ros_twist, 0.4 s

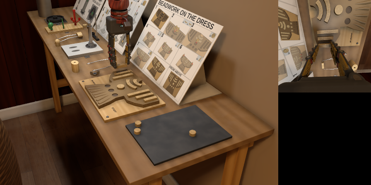R 732 91 72, -1 0 -100, -93 37 1, 47. Camera -22 -696 579, 63 58 -52, 67 -74 0

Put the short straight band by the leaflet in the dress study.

twist: {linear: {x: 0.000, y: 0.003, z: -0.012}, angular: {x: 0.01, y: -0.01, z: 0.01}}
gripper: {position: 0.037}
